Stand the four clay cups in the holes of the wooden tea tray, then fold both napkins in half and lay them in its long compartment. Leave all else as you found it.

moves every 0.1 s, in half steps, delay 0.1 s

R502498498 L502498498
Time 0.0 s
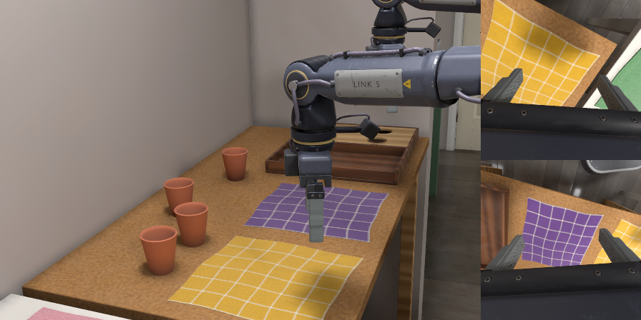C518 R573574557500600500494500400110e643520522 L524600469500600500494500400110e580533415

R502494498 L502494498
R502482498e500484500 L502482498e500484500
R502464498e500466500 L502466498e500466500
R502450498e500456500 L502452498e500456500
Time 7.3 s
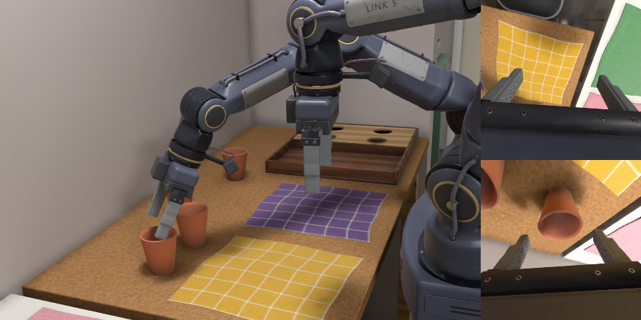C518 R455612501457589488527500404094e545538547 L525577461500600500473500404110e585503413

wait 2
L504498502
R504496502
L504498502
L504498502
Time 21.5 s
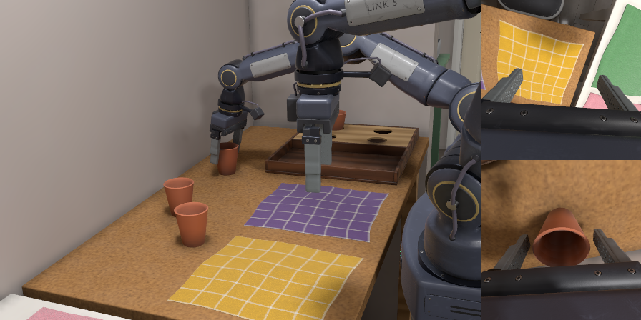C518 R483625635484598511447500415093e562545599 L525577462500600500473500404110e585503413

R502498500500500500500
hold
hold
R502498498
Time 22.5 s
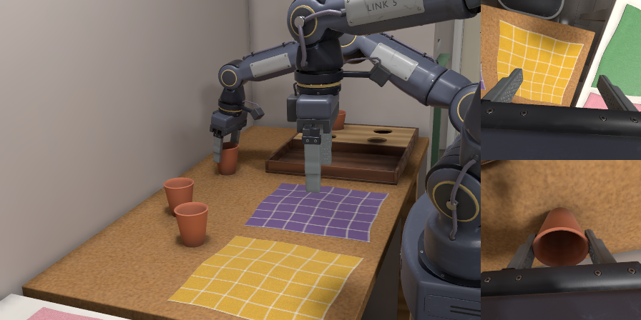C518 R483624635484598510447500415068e562545599 L525577462500600500473500404110e585503413

R531436518500508500500
R557444536500512500500
R577456550500516500500
R584476552500518500500
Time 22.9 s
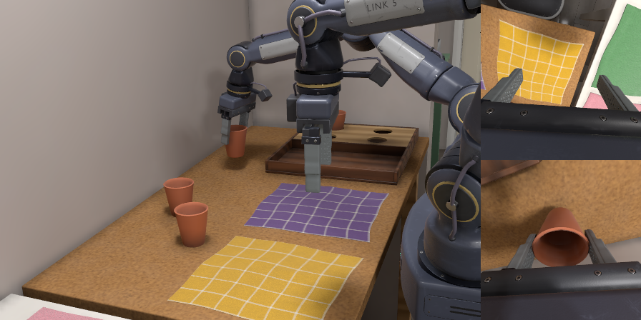C518 R491612640484598512442500419068e568537601 L525577462500600500473500404110e585503413

R590486555500520500500
R592490557500520500500
R588490555500520500500
R590490555500520500500
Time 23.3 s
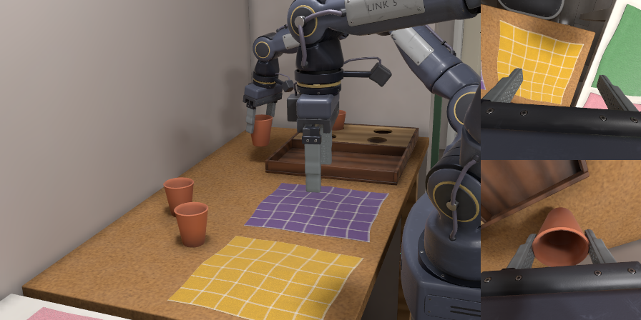C518 R510610652486598514431500428068e580530604 L525577462500600500473500404110e585503413

R588490553500520500500
R590490555500520500500
R590490557500520500500
R590490557500520500500
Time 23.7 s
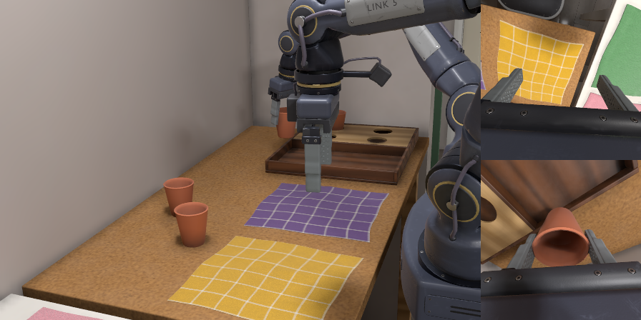C518 R529608664488598516421500439068e591525606 L525577462500600500473500404110e585503413

R590490555500520498500
R588492553500520500500
R586494552500518500500
R581500550500516500500
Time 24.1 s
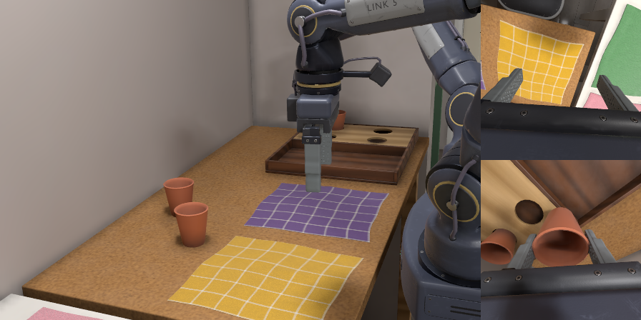C518 R547607676490598517412500452068e599524608 L525577462500600500473500404110e585503413

R559514536502512500500
R535524521502508500500
R514516505
R506504500
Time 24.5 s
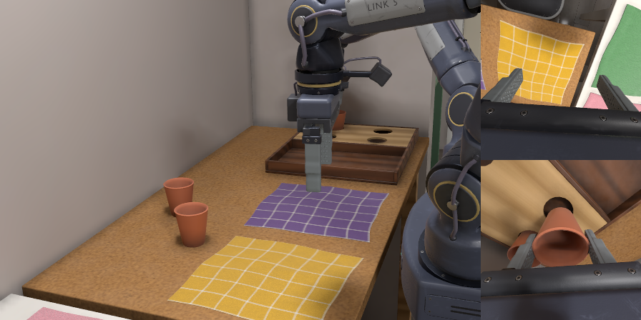C518 R558611683492598518409500458068e603525611 L525577462500600500473500404110e585503413

hold
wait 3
R500496496
R498496496
hold
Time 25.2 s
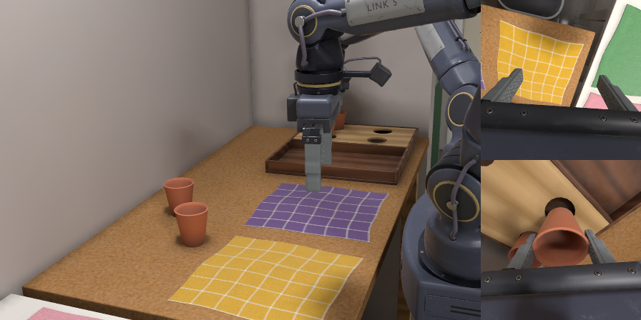C518 R558611683492598518409500458068e603525611 L525577462500600500473500404110e585503413

hold
R502498498
hold
R502506498
R504522498
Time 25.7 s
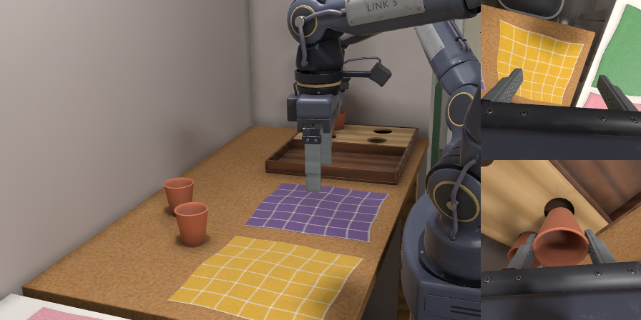C518 R558611683492598518409500458068e603525611 L525577462500600500473500404110e585503413

R504536498
R504538498
R502536498
R500530498
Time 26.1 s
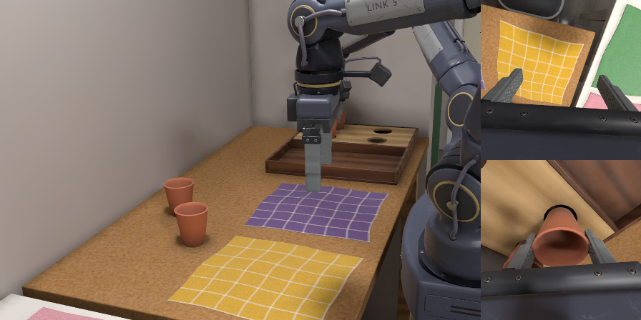C518 R559619683492598518409500458068e603528613 L525577462500600500473500404110e585503413

R500522498500502500513e501512510
R502510498
R502500498500500500500
hold
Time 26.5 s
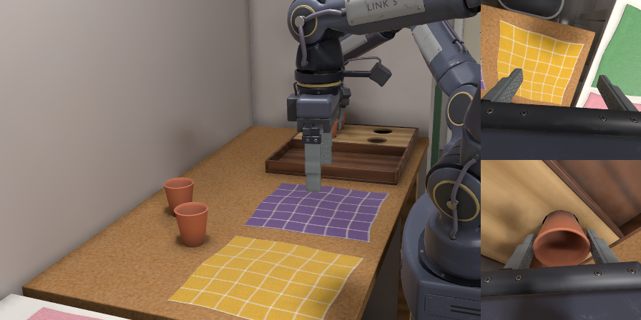C518 R559623683492598518409500459081e603530614 L525577462500600500473500404110e585503413

hold
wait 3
R504470494
R505442488
R502418478500498500500
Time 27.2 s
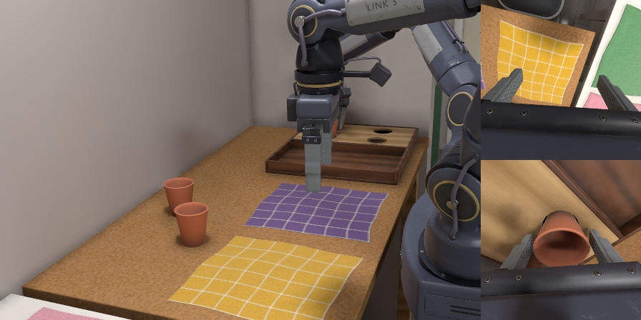C518 R559621683492598518409500459081e603529614 L525577462500600500473500404110e585503413

R494412467500496500500
R470432446500490500500
R443468426500484500513
R428490414500478500500
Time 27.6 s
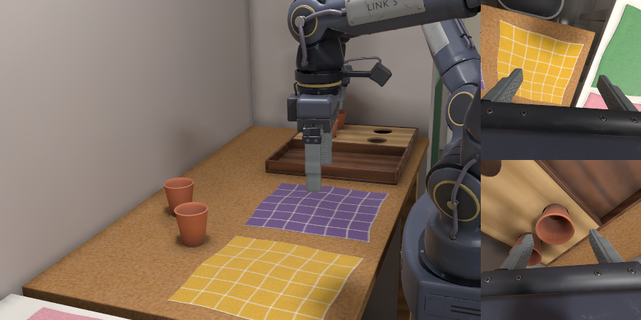C518 R557605676491598518410500456081e606520607 L525577462500600500473500404110e585503413

R428498414500478500500
R428502416500478502500
R428502416500478502500
R428502414500478500500
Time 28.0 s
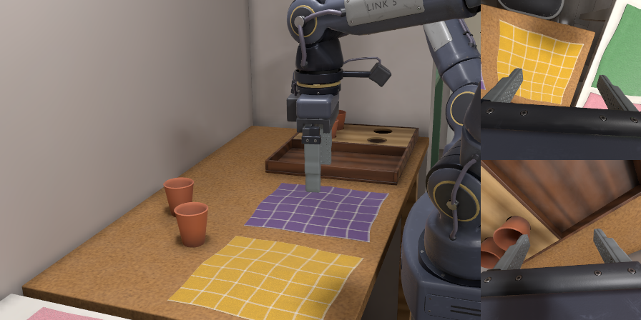C518 R541604658488598517419500442094e602515601 L525577462500600500473500404110e585503413

R426502414500478500500
R426504414500478502500
R426502414500478502500e471506492
R428502416500478500500
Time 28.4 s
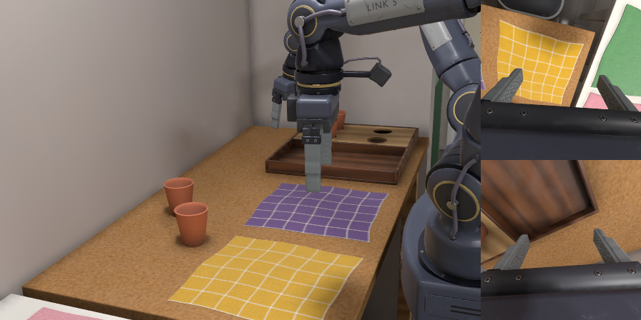C518 R525605640485598515429500430094e596514598 L525577462500600500473500404110e585503413

R428502416500478500500
R428502416500478502500
R428502416500478502500
R428502416500478502500
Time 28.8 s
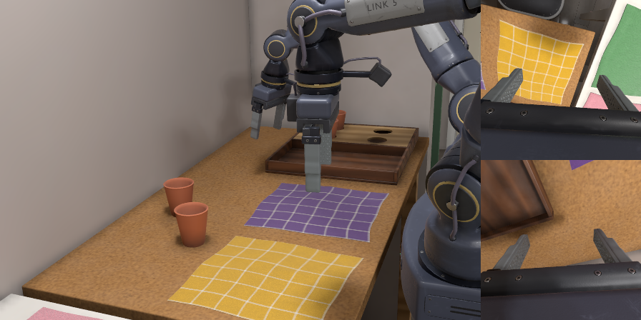C518 R507606620482598512443500418094e585517594 L525577462500600500473500404110e585503413

R430502419500478500500
R428502416502478500500
R428502416502478502500
R428502416500478502500
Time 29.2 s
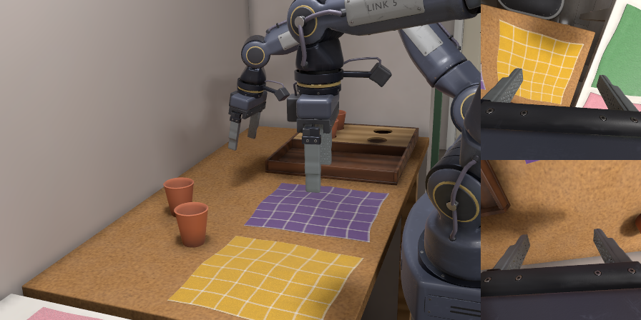C518 R494607605481598510456500410094e577520591 L525577462500600500473500404110e585503413

R430502419500478502500
R430504417500478502500
R428502414500478502500e440540468
R430502417500478500500e439544463
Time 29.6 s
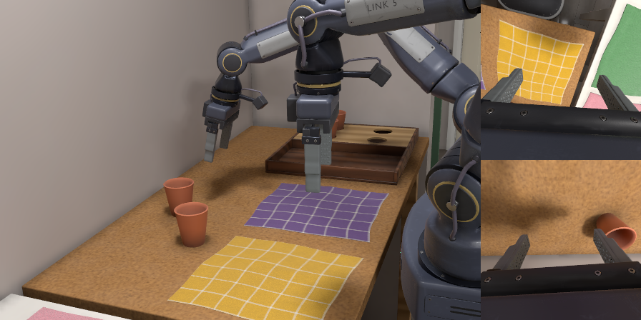C518 R478608587479597506471500404094e565525584 L525577462500600500473500404110e585503413

R432502421500480500500e441546458
R446502438500484502500e455538463
R463502455500488502500e468530470
R480500476e481518483
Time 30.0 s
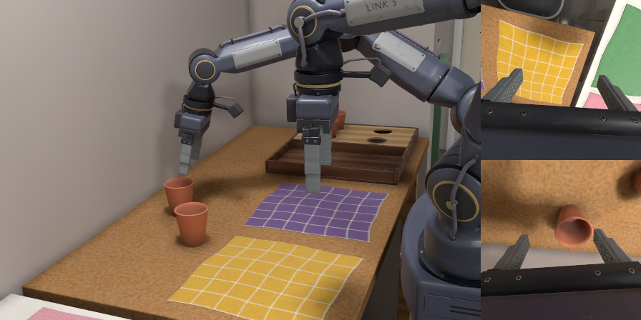C518 R464608570478598503485500401094e553534576 L525577462500600500473500404110e585503413

Re492508493
hold
R504498500
R502500500
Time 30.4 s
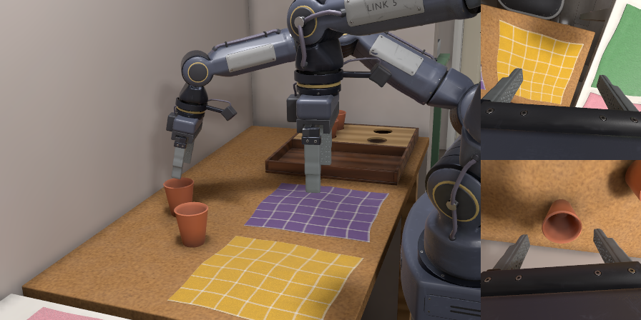C518 R461609567478597503488500401094e551537574 L525577462500600500473500404110e585503413

R498518500
R492540499
R490552501502500502500
R490552501
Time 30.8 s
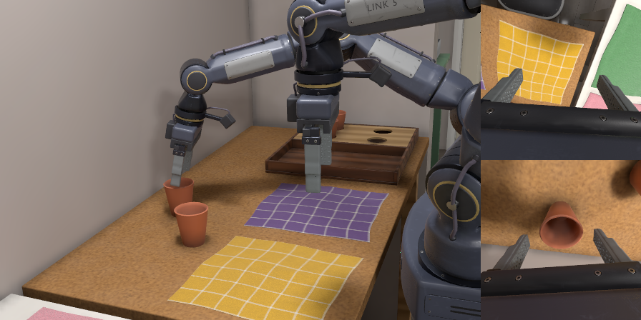C518 R459616567477597503487500401094e548540573 L525577462500600500473501404110e585503413

R492548501
R492538501500500500500
R496520502
hold
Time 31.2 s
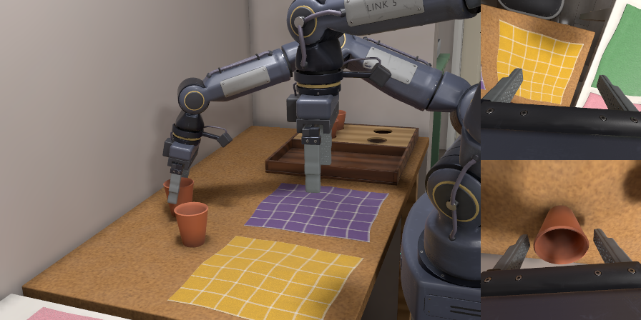C518 R457624567477597503488500401094e546545573 L525577462500600500473500404110e585503413

hold
R502498500500500500463
hold
hold
hold
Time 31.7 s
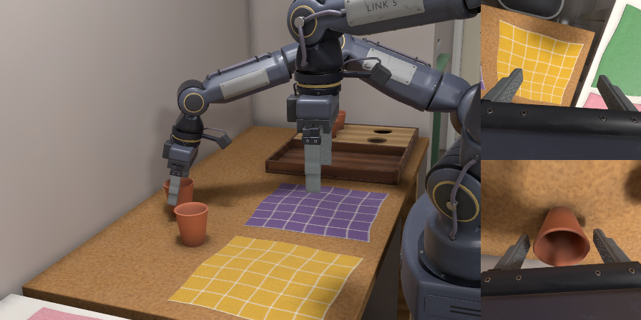C518 R457624567477597503487501401086e546546573 L525577462500600500473501404110e585503413

hold
hold
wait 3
R504498500
R504498502
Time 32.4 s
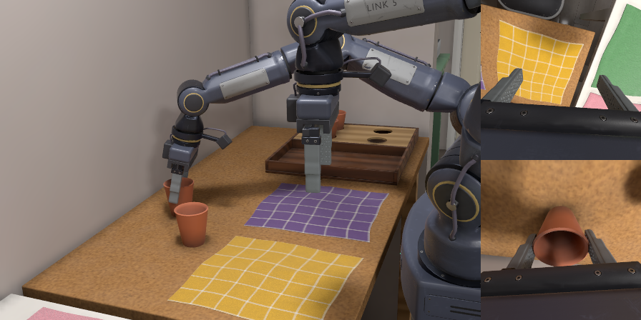C518 R457624567477597503488501401068e546546573 L525577462500600500473501404110e585503413

hold
R504498502
hold
hold
R504472502
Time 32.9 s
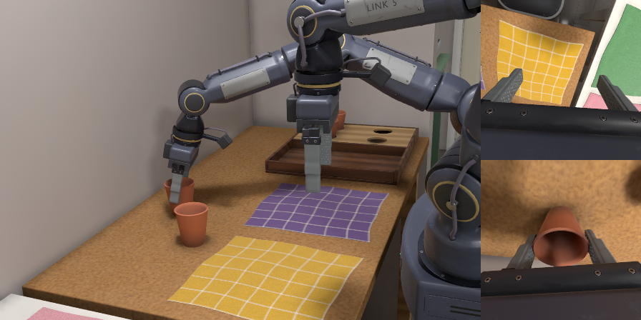C518 R457624568477597503488501401068e546545573 L525577462500600500473501404110e585503413

R510446507500502500500
R534436527500508500500
R561446549500514500500
R577464566500518500500
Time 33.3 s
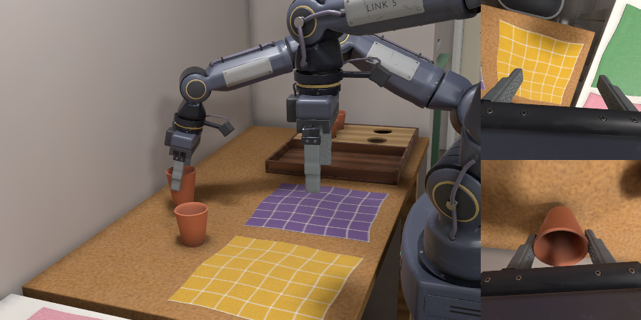C518 R460616570477597504485501401068e549539574 L525577462500600500473501404110e585503413

R583480570498520500500e567446549
R587490573498522500500e567454547
R587494573500522500500e565458539
R587494571500522498500
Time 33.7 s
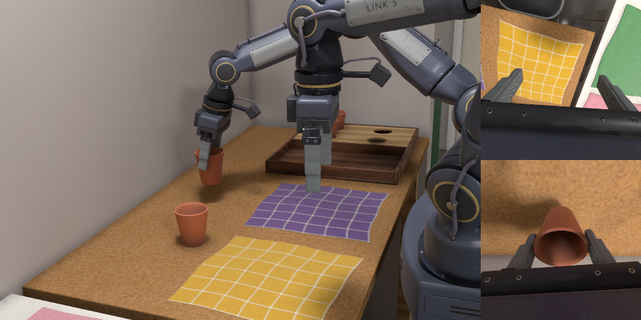C518 R477611585477597507471500404068e564526584 L525577462500600500473501404110e585503413

R585494570500522498500
R585494572500522500500
R587494573500522500500
R585494568500522500500
